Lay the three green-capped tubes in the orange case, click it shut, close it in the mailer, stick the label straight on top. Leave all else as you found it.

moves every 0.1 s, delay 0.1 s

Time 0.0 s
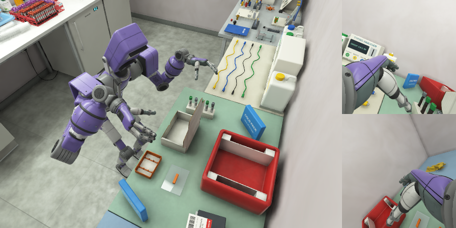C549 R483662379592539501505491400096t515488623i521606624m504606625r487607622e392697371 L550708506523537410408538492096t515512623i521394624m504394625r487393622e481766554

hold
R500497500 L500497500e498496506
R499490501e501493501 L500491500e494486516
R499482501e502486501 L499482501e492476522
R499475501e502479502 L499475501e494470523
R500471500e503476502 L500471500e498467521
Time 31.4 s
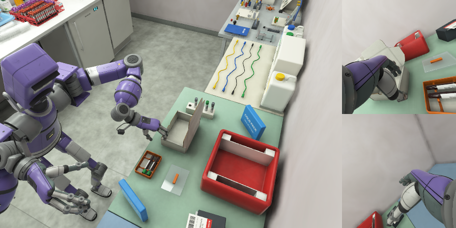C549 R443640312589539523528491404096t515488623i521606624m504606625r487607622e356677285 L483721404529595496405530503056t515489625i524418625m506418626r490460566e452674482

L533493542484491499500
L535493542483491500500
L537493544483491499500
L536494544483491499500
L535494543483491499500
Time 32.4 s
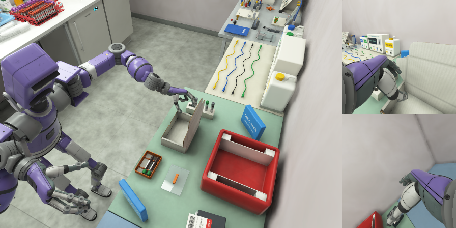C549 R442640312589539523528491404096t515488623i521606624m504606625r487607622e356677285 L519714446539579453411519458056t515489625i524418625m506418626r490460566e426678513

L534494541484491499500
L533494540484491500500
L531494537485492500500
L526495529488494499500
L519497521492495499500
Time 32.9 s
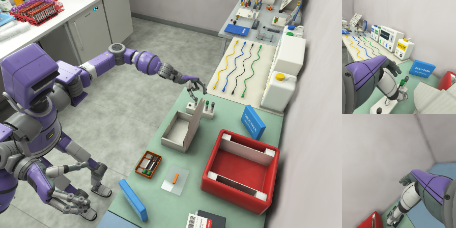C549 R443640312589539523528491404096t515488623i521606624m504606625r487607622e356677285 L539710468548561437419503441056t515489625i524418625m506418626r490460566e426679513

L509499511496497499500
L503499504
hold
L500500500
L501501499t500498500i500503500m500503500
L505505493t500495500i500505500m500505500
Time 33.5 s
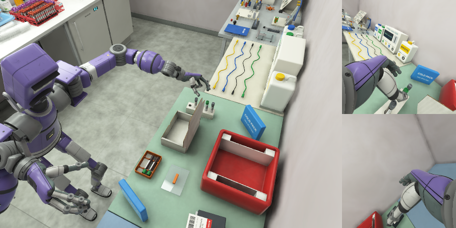C549 R442640312589539523528491404096t515488623i521606624m504606625r487607622e356677285 L543709472551557436421500438056t515489625i524418625m506418626r490460566e427679512

L511509486i500505500m500505500
L513512482t500496500i500505500m500505500
L512513484t500496500i500505500m500506500
L509515489t500496500i500505500m500506500
L505516495t500495500i500505500m500506500
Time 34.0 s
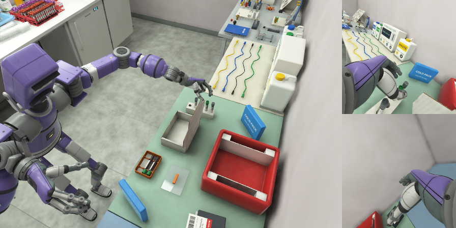C549 R443640312589539523528491404096t515488623i521606624m504606625r487607622e356677285 L547713466551557436421500438043t515483625i524425625m506426626r490460566e433681507

L502516497t500495500i500505500m500506500
L501513499t500495500i500505500m500506500
L500508499t500495500i500505500m500506500
L500503500t500495500i500505500m500506500
Lt500494500i500505500m500506500
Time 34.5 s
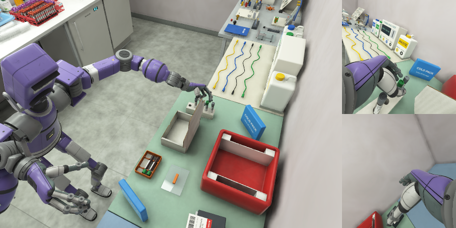C549 R443640312589539523528491404096t515488623i521606624m504606625r487607622e356677285 L549720465551557436422501438029t515477625i524432625m506434626r490460566e435683505

Lt500494500i500505500m500506500
Lt500494500i500505500m500506500
Lt500494500i500505500m500506500
Lt500499499i500505500m500501499
Li500505500
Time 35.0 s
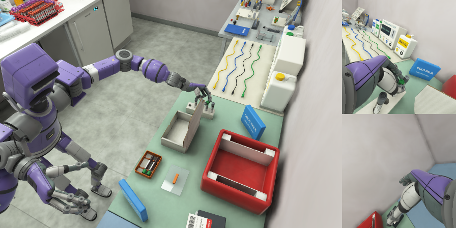C549 R443640312589539523528491404096t515488623i521606624m504606625r487607622e356677285 L549720464551557436421501438014t515470625i524441626m506442627r490460566e435683505

Lt500492498i499502499m500505498
Lt501485496i499503498m500508497r500500498
Lt502479494i498506497m500510496r500500497
Lt502480494i499508497m499511495r500500497
Lr500500497
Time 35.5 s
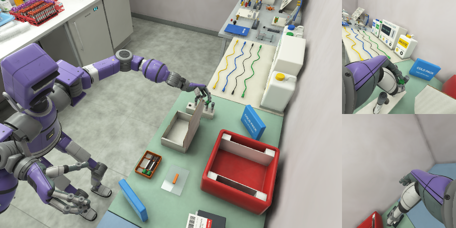C549 R443640312589539523528491404096t515488623i521606624m504606625r487607622e356677285 L549720465551557436422501438012t515469625i524442625m507443626r490460564e435683505

Lr500500497
L500498500r500500497
L500487500
L500473500r500499497
L497465498501501501500
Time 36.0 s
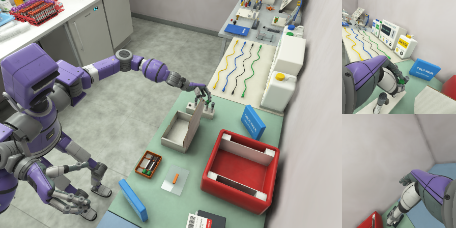C549 R443640312589539523528491404096t515488623i521606624m504606625r487607622e356677285 L549719465551557436422501438011t515468625i524442625m506443626r490460560e435683506

L492464496503502501500
L477472490507505501500r500499498
L462483484512508501500
L454490479516510501500
L453493478517511502500
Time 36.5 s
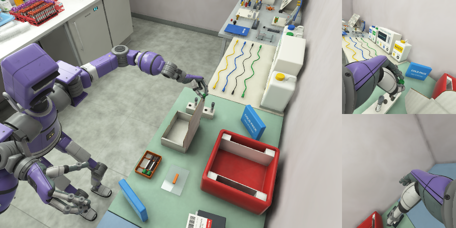C549 R443640312589539523528491404096t515488623i521606624m504606625r487607622e356677285 L540704461546564439418505443011t515468625i524442625m506443626r490458557e430678510

L453495477517511502500
L454496475516511502500
L457498473516511502500
L459500471517511502500
L461502469517510502500
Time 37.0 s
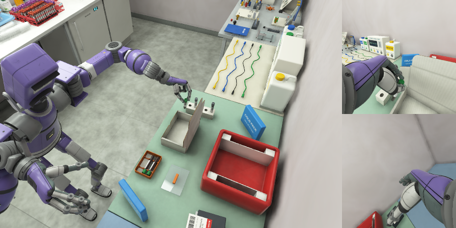C549 R442640312589539523528491404096t515488623i521606624m504606625r487607622e356677285 L516702449535581453409517463011t515468625i524442625m506443626r490458556e422677515

L464504467516510503500
Re501500500 L465506464516511503500e517497488
L467507464516511502500e522496483
L468508462517511502500e527495479
L468510461517510502500
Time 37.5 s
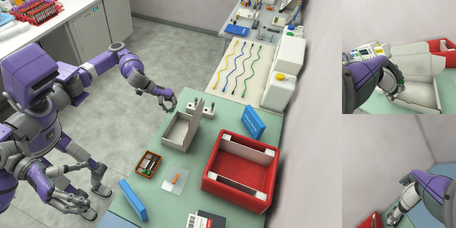C549 R443640312589539523528491404096t515488623i521606624m504606625r487607622e357677285 L496704433525593474403522486011t515468625i524442625m506443626r490458556e429676511

L469509460517510502500
L470511460516510502500
L471513457516511503500
L473515456516511502500
L475516454517510502500e532496439
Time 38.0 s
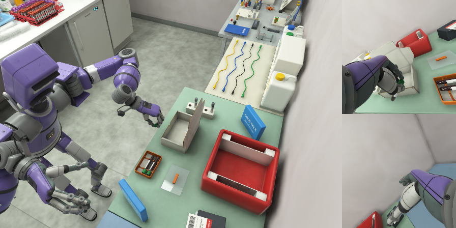C549 R443640312589539523528491404096t515488623i521606624m504606625r487607622e357677285 L480710413519598499402519511011t515468625i524442625m506443626r490458556e446674493

Re498499500 L477518452517510502500e527494433
L479519451516510502500t502482495i498508497m499512494r500499499e520496432
L480520449516510502500e514494431
L483523451515510502500e506490432
L486521453514509502500e500485436
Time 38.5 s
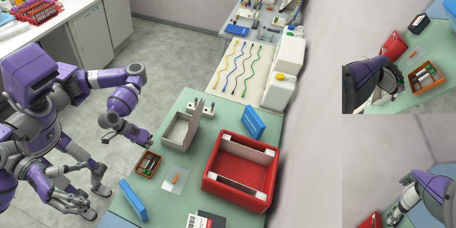C549 R442640312589539523528491404096t515488623i521606624m504606625r487607622e356677285 L469719392518596522405511531011t516469625i524442625m506444626r490457556e458672458

L490517463510507501500e496491450
L493512473507505501500e495496464
L496506486503503500500e497500482
L498503495501501500500
L500500500
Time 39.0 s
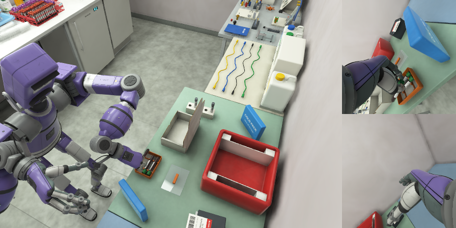C549 R442640312589539523528491404096t515488623i521606624m504606625r487607622e356677285 L463727373520590539410501544011t516469625i524442625m505444626r490457555e457668435

hold
hold
hold
L500507501500501500500t500481494
L499515501
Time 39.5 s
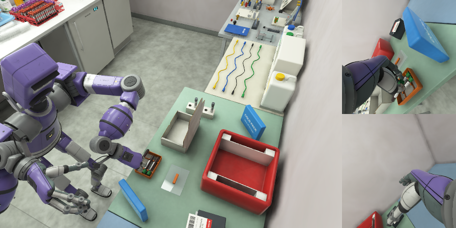C549 R442640312589539523528491404096t515488623i521606624m504606625r487607622e356677285 L463727373520590539410501544011t516469625i524442625m505444626r490457555e457668435

L499517501500501500500
L499515500
L499512500
L500510500
L500506500
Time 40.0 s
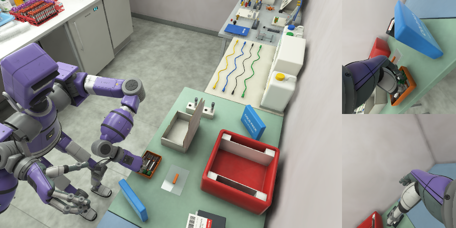C549 R443640312589539523528491404096t515488623i521606624m504606625r487607622e356677285 L463735373521590539411501545011t516469625i524442625m505444626r490457555e457673434

hold
hold
Lt500486496i499506498m500508496
Lt500495499i499502500m500503499
Lt500501500i500499500m500499500
Lt500501500i500499500m500499500
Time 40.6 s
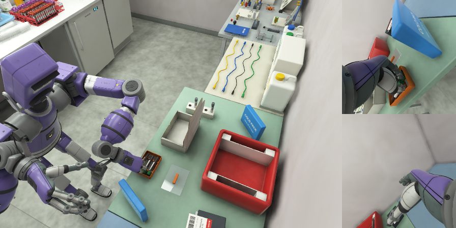C549 R443640312589539523528491404096t515488623i521606624m504606625r487607622e356677285 L463736373521590539411501545012t516469625i524442625m506444626r490457555e457674434

Lt500502500i500498500m500498500
Lt500502500i500498500m500498500
Lt500505500i500495500m500493500r500501502
Lt500508499i500489500m500488499r500501505
Lt500512499i500485500m500484499r500501506
